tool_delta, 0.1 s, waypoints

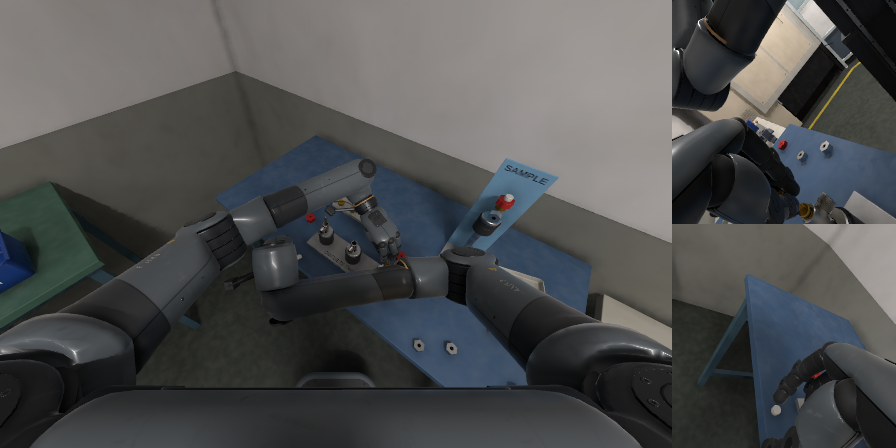R -147 538 279, 0 100 0, -27 0 96, 20, tips 17 21 123, 26 71 125, 6 44 75, -13 40 67. L 134 545 317, 30 93 -19, -45 32 83, 0, tips 17 -39 123, 24 -53 125, 6 -55 125, -13 -40 64. Base. Head 0 52. Camera 696, 0 79 62, 100 0 0

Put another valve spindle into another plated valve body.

R500500501500500501499t500500500i500500500m500500499r500501499 L498498505490506500500t500498500i500500499m500501499r500500501 B500500500 E498500
